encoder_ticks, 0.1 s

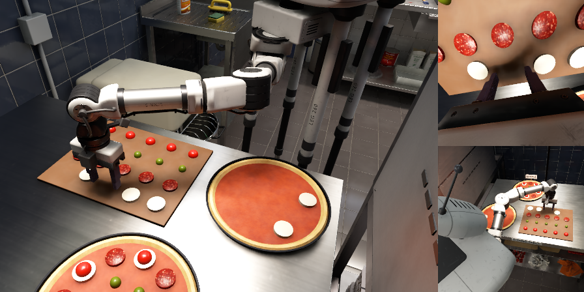R joints -40 104 96 71 75 89 120, 860 44 40, 1 0 -100, -49 87 0, 57. Torso joints 594. Base. Camera 1020 640 614, -52 -58 -63, -76 64 4
1595,3235,3141,2858,2899,3058,3415,57,594,0,0,2048

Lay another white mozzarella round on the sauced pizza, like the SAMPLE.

1599,3247,3133,2848,2890,3072,3418,57,594,0,0,2048
